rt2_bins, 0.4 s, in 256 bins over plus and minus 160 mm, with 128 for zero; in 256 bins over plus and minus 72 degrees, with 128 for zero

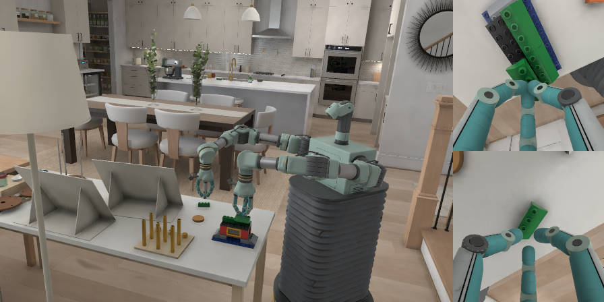R 576 -365 64, 0 0 -100, -39 -92 0, 18, tips 0 -17 146, 14 8 146, -15 9 147. L 569 19 141, 0 0 -100, -70 -71 0, 0, tips 0 7 147, 7 -5 146, -5 -4 147. Base. Camera 1285 1177 833, -45 -84 -29, -89 46 5

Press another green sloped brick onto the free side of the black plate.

0 128 128 128 128 128 128 223 128 128 128 128 128 128 128 128 128 130 129 121 128 128 127 255 128 128 128 128 128 128 128 128 128 128 128 128
